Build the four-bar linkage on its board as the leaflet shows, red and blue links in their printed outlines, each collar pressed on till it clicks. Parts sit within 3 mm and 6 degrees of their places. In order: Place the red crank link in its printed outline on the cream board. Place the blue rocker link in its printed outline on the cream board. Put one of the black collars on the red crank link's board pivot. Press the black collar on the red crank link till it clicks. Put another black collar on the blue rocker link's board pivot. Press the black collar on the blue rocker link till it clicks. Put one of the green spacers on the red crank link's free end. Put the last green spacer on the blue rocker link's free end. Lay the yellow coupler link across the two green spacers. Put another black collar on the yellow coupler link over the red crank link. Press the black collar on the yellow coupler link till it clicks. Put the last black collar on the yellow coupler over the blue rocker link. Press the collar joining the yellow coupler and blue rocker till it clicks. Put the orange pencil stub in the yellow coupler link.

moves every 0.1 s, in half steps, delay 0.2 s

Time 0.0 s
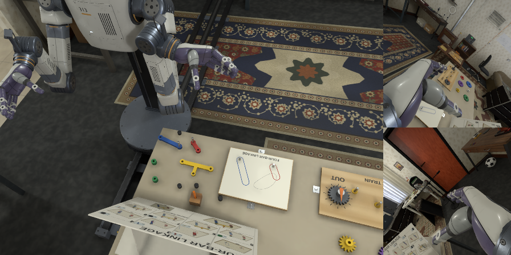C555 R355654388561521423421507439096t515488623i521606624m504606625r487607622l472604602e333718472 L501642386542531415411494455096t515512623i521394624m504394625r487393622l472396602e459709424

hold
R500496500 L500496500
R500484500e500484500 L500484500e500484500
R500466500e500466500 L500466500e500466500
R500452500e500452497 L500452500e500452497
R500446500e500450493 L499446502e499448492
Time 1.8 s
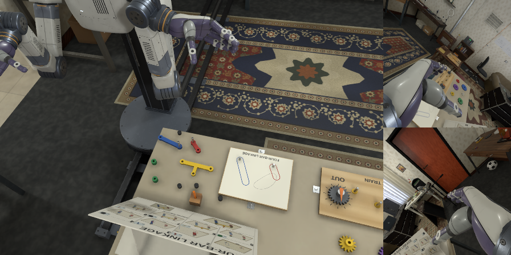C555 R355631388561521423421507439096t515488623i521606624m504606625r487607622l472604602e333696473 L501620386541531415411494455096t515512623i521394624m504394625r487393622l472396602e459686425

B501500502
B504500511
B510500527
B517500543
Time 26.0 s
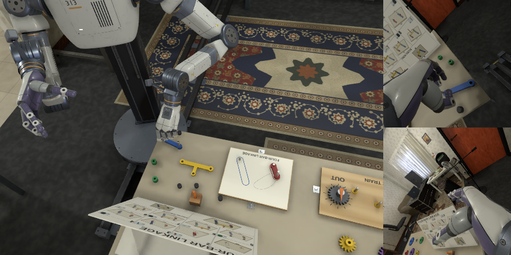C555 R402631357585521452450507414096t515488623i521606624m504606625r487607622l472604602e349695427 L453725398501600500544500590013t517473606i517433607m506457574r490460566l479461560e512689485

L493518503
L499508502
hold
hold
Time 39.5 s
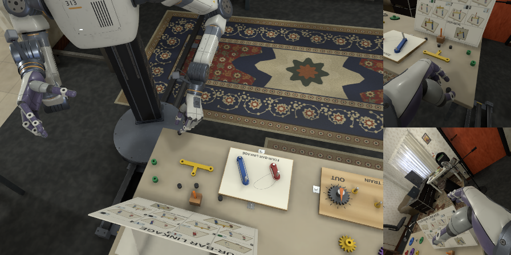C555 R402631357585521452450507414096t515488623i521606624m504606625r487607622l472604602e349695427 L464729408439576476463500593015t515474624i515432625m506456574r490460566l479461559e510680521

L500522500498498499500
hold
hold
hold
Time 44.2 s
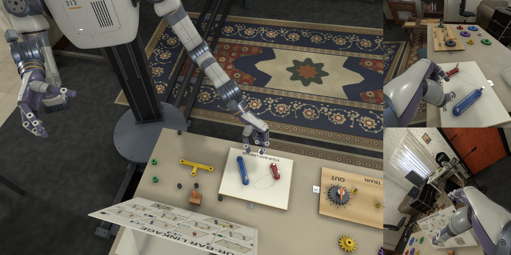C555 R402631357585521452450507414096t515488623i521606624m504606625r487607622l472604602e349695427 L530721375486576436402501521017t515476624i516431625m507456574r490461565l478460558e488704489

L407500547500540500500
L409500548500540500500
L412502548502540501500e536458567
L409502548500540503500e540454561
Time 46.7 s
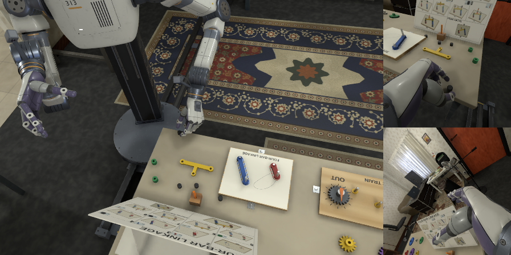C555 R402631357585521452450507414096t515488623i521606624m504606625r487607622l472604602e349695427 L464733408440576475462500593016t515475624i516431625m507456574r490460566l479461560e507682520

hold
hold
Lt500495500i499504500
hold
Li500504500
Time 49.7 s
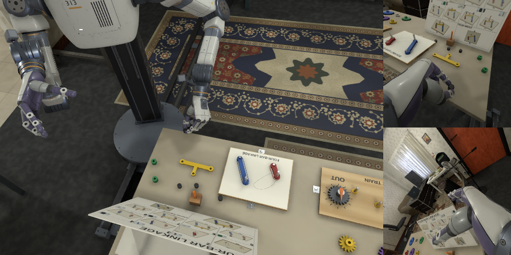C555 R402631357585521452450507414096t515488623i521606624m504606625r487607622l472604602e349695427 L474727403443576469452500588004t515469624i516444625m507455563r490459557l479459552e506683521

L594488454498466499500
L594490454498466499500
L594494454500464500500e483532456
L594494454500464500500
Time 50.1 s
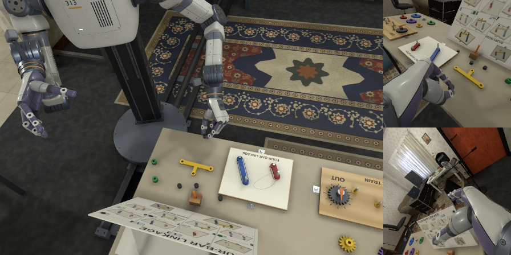C555 R402631357585521452450507414096t515488623i521606624m504606625r487607622l472604602e349695427 L493723393451575456433500574004t515469624i516444625m507455563r490458556l478458551e503688516

L594496454501464498500
L595498453501466498500
L594500451501466498500
L593500453498464499500
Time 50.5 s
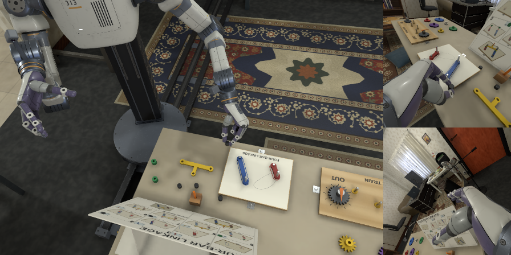C555 R402631357585521452450507414096t515488623i521606624m504606625r487607622l472604602e349695427 L513722383464575445416500555004t515469624i516444625m507455563r490458556l478458551e500694506

L593502453498464499500
L591506455501466498500e494512419
L582508458501470498500e497504424
L570510464501474498500e496502433
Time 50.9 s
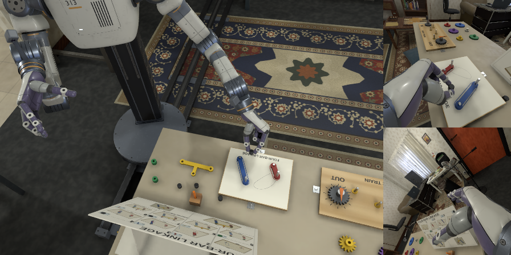C555 R402631357585521452450507414096t515488623i521606624m504606625r487607622l472604602e349695427 L533722373478575438406500533004t515469624i516444625m507455563r490458556l478458551e497699491

L547514475500480500500e492502453
L525518486
L509512494500496497500
L503504500500498497500
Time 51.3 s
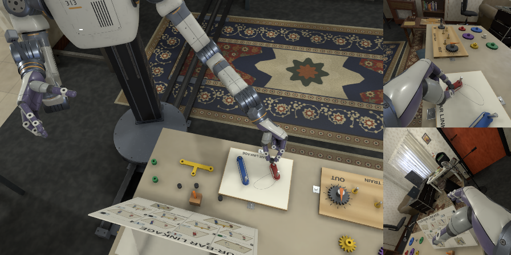C555 R402631357585521452450507414096t515488623i521606624m504606625r487607622l472604602e349695427 L548724366489576435401499516004t515469624i516444625m507455563r490458556l478458551e497700477

hold
hold
hold
L500504500
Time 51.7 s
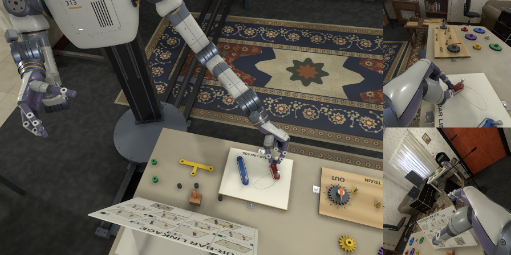C555 R402631357585521452450507414096t515488623i521606624m504606625r487607622l472604602e349695427 L549726365491575435401500514004t515469624i516444625m507455563r490458556l478458551e496700476

L500506503
L500510503
L500512500
L500514500
L500514500
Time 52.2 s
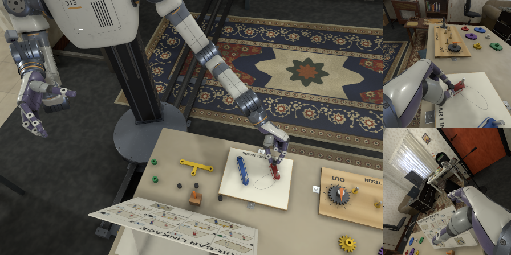C555 R402631357585521452450507414096t515488623i521606624m504606625r487607622l472604602e349695427 L549727366491575435401500514004t515469624i516444625m507455563r490458556l478458551e495700476

L500510500
hold
hold
Lt502487496i502513495
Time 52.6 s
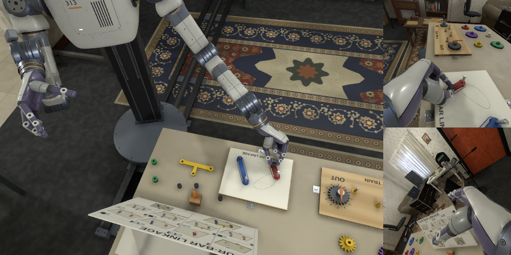C555 R402631357585521452450507414096t515488623i521606624m504606625r487607622l472604602e349695427 L549730365491575435401500514004t515469624i516444625m507455563r490458556l478458551e495700476

Lt501496499i501504499
Lt500501500i500499500
Lt500503500i500497500
Lt499505500i499495500
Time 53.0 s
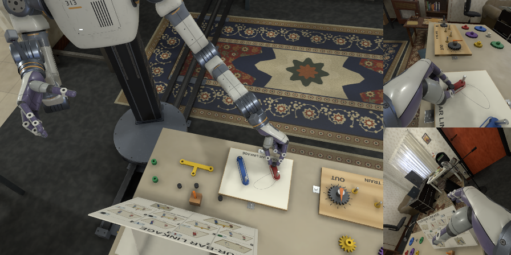C555 R402631357585521452450507414096t515488623i521606624m504606625r487607622l472604602e349695427 L549730365491575435401500514005t516469624i516444626m507455563r490458556l478458551e495700476

Lt500508500i499487499m500502503r500500503l500502504
Lt500505500i499490500m500501504r500501504l500501503
Lt500501500m499501508r500500505l501502506
L500498500t500498500i500499500r500501505l500500503
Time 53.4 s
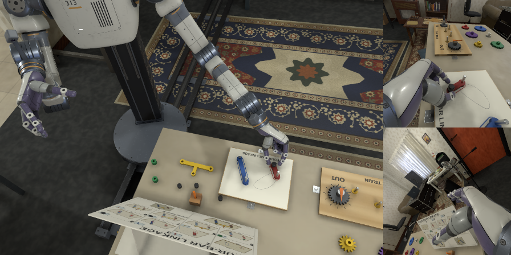C555 R402631357585521452450507414096t515488623i521606624m504606625r487607622l472604602e349695427 L549730365491575435401500514015t515476624i515435625m507456565r490458558l478459553e495700476

L497492498m500500502r500500503l500500503
L493484495m500500502r500500502l500500502
L492478497m500500502r500500502
L488478499
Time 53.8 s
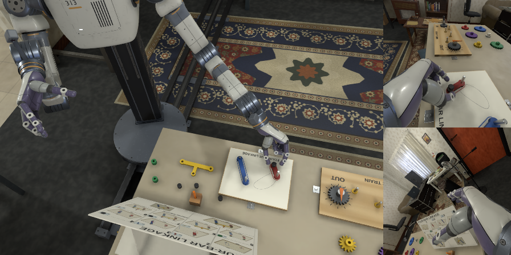C555 R402631357585521452450507414096t515488623i521606624m504606625r487607622l472604602e349695427 L549729365491575435401500514016t515475624i515431625m506457571r490459563l478460557e495700476

L476484503m500500502l501500501
L467496506m500499502r500501501
L473508503
L488516499r500501501l500501501
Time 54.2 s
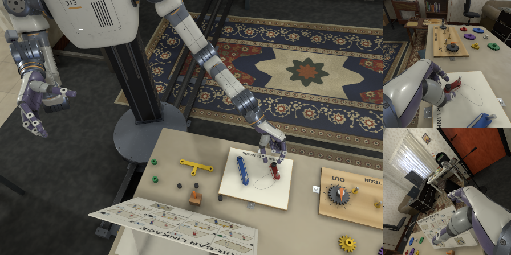C555 R402631357585521452450507414096t515488623i521606624m504606625r487607622l472604602e349695427 L545725365491575435401500514016t515475624i515431625m506457573r490459565l479460559e494701476

L498526499
L499536502
L496548502
L494556501i498498501
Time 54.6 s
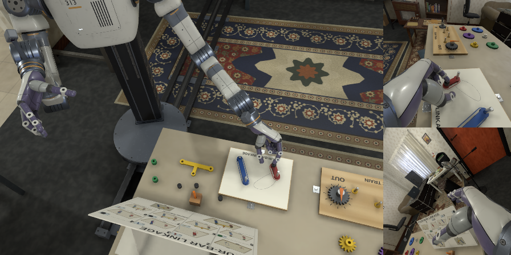C555 R402631358585521452450507414096t515488623i521606624m504606625r487607622l472604602e349695427 L543726365492575434401502513015t515475624i516433625m506456574r490460566l479461560e491702477

L496554499
L494550498i497496502
L496536499e507498500
L497518498
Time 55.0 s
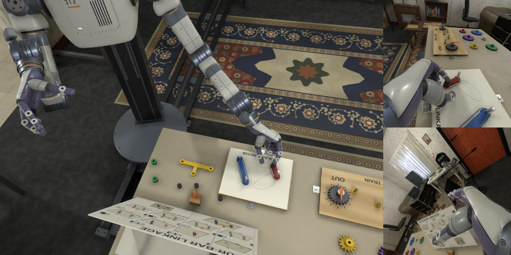C555 R401630358585521452450507414096t515488623i521606624m504606625r487607622l472604602e349695427 L543727366494573432401504513015t515475624i517434624m506456574r490460566l479461560e490703477

L498502496i496495501
L502488497i496495501
L521488495i496496501
L540494496
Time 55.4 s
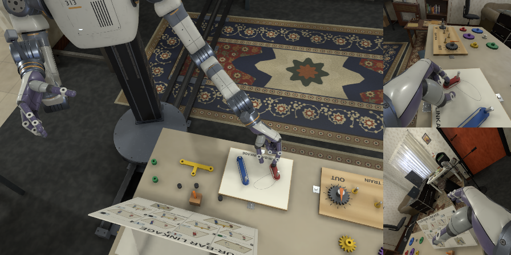C555 R402631357585521452450507414096t515488623i521606624m504606625r487607622l472604602e349695427 L543726365492575434401502513016t515475624i515432626m506456574r490460566l479461560e491702477

L531510498i500502499
L514522498i501503499
L501524498
L500518500
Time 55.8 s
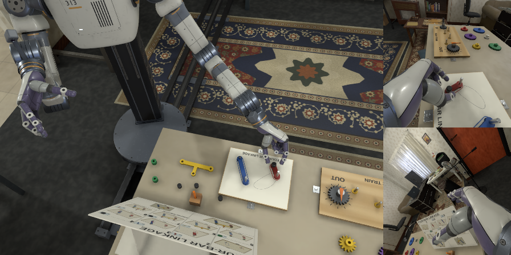C555 R402631357585521452450507414096t515488623i521606624m504606625r487607622l472604602e349695427 L548727365491575435401500514017t515475624i514430626m506456574r490460566l479461560e495700476

hold
hold
hold
Lt500496500i500506500
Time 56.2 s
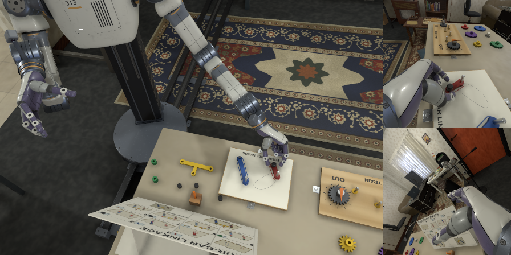C555 R402631357585521452450507414096t515488623i521606624m504606625r487607622l472604602e349695427 L548730365491575435401500514016t515475624i515431626m506456574r490460566l479461560e494701475

hold
Lt500496500i501507499
Lt500496500i501507500
Lt500496500
Lt500496500i500505500
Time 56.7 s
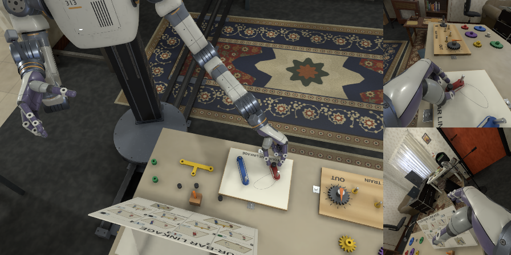C555 R402631357585521452450507414096t515488623i521606624m504606625r487607622l472604602e349695427 L548730365491575435401500514010t515471624i515437626m506456574r490460566l479461560e494701475

Lt500501500i500503499
Lt500494498i501509497m500500499r500500499l500499499
Lt501488496i503515495m500500497r500500497l501500497
Lt501483494i503518493
Lm500500497r500500497l501500497
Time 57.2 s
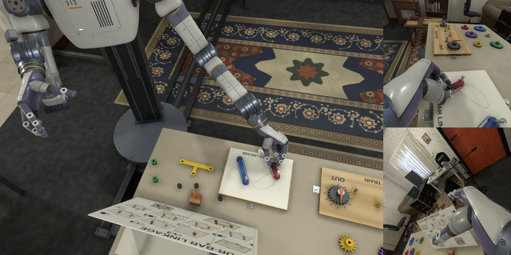C555 R402631357585521452450507414096t515488623i521606624m504606625r487607622l472604602e349695427 L549730365491575435401500514005t515468624i516442626m506456574r490460566l479461559e494701475

L497498500i503518493m500500497r500500497l501500497
L498496499t502484495m500500497r500500497
L498494499m500500497r500500497l500500498
Lm500500497r500500497l500500498
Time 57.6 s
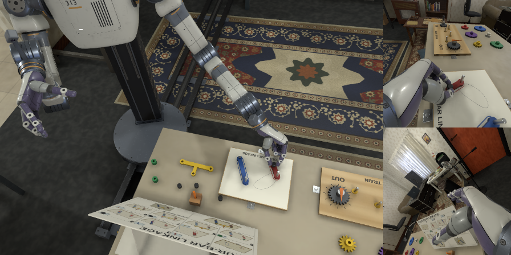C555 R402631357585521452450507414096t515488623i521606624m504606625r487607622l472604602e349695427 L548730365491576435401500514003t515467624i516442626m506456570r490460561l479461555e494701475

hold
L500494500m500500497r500499498l500499498
hold
Lm500500497
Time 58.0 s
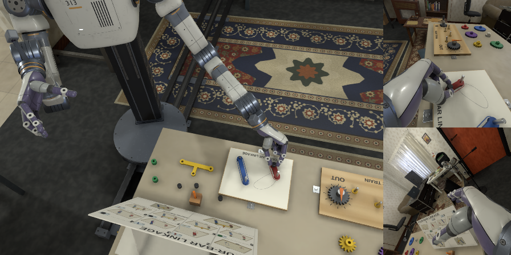C555 R402631357585521452450507414096t515488623i521606624m504606625r487607622l472604602e349695427 L548729365491576435401500513003t515467624i516442626m506456567r491460558l479461553e494701475

Lr499499499l500499499
L499496502t502492498i501509497m500500499
L499498502t501500500i500500501m500500501r500501500l500500501
L497500500t500502500i500498500r501501501l500501501
L499502502t500504500i500496500
L497494500t500508500i499490499m500500502r500500502l500500502
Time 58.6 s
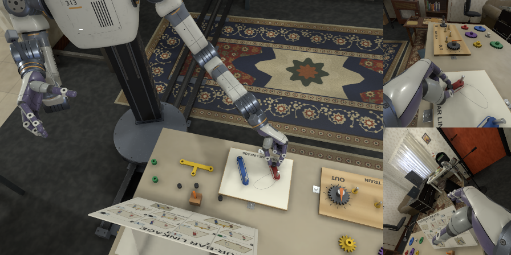C555 R402631357585521452450507414096t515488623i521606624m504606625r487607622l472604602e349695427 L548729365491575435401500514005t514468624i516441626m506456564r490459557l478459551e494701475

L496478499t501506500i499490498m500501505r500501503l501502503
L482466497502504501500t501503500i499494499m500500504r499499504l501501505
L460470494503508500500i500499500m500500504r499500504e504500508
L434482492503512500500m500499503l500500503e493504510
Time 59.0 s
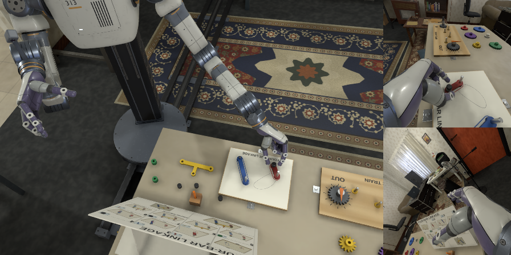C555 R402631357585521452450507414096t515488623i521606624m504606625r487607622l472604602e349695427 L548727365491575435401500514015t514475624i515432626m507456567r491460559l479461554e494701475

L413488487503514500500m500500502r500500502e483508507
L398490484504518501500m500500502r500500502l500500502
L392492482506520499500m500500502r500500502
L391494484506520499500r500500502
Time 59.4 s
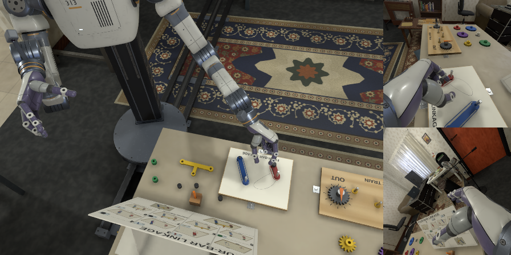C555 R402631357585521452450507414096t515488623i521606624m504606625r487607622l472604602e349695427 L536722363487577437402500521017t515475624i515431626m507456571r490460564l479462558e493701477

L391496484504520498500m500500502
L392498482503520500500e476510495
L391500481503520500500e477508491
L391500484504520498500e475508487
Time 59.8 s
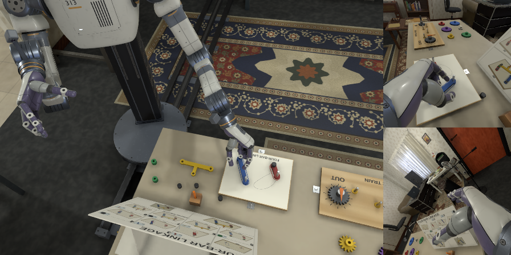C555 R402631357585521452450507414096t515488623i521606624m504606625r487607622l472604602e349695427 L513721360480579442406500534016t515475624i516431626m507456573r490460566l479461560e487704476

L391500484504520498500e469508485
L391502484504520498500e468508482
L392506482506520499500e468506480
L398508484504518498500e471504479
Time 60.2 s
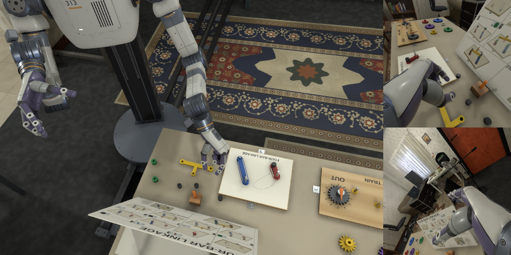C555 R402631357585521452450507414096t515488623i521606624m504606625r487607622l472604602e349695427 L491721357473581447411501547016t515475624i516431626m507456574r490460566l479461560e481706474

L407508485503516500500e490498480
L427512489503514500500e506496485
L451514492503510500500e505498489
L473512496
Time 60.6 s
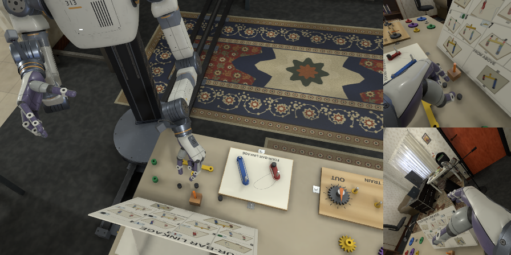C555 R402631357585521452450507414096t515488623i521606624m504606625r487607622l472604602e349695427 L470722354468582453418500557016t515475624i516431626m507456574r490460566l479461560e476707470

L490506497500502500500
hold
hold
hold
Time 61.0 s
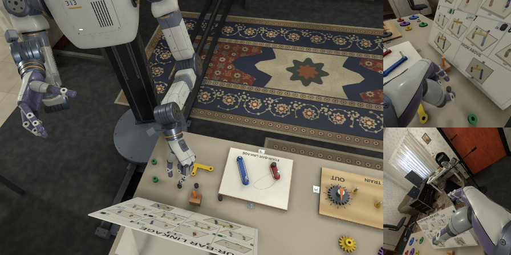C555 R402631357585521452450507414096t515488623i521606624m504606625r487607622l472604602e349695427 L463725353466583456421500561016t515475624i516431626m507456574r490460566l479461560e476706468

L508510496
L514522490
L514536490
L509544494
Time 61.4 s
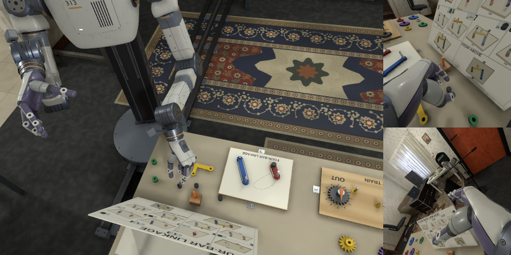C555 R402631357585521452450507414096t515488623i521606624m504606625r487607622l472604602e349695427 L463726352466583456421500561016t515475624i516431626m507456574r490460566l479461560e476706468

L503542500
L500530500
hold
L498504499
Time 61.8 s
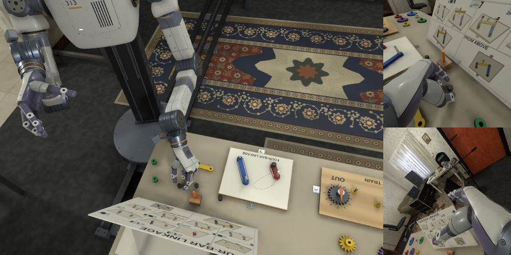C555 R402631357585521452450507414096t515488623i521606624m504606625r487607622l472604602e349695427 L465735351466583456421500561016t515475624i516431626m507456574r490460566l479461560e476707469

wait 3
Lt500496501i500505500
hold
Lt500496500i500505500
Lt500494500i500506500
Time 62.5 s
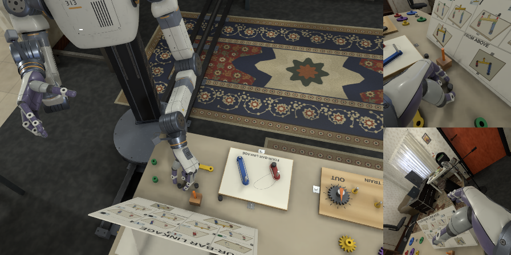C555 R402631357585521452450507414096t515488623i521606624m504606625r487607622l472604602e349695427 L465735351466583456421500561015t515475624i516432626m507456574r490460566l479461560e475707469

Lt500494500i500506500
Li500506500
Lt499498499i500503499
Lt500493497i501508497m500500499r500500499l500499499
